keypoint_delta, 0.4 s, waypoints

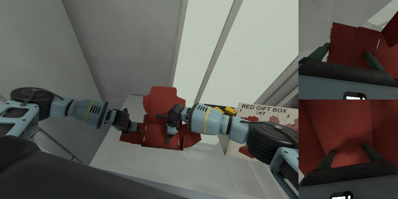R 111 579 343, -13 99 1, 11 0 99, 90. L -121 579 368, 6 94 32, 99 -2 -13, 110. Base. Head 14 40. Camera 595, 0 65 76, 100 0 0

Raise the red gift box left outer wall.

R502517500497500500498500500 L511491484503484536503488526 B500500500 E500500
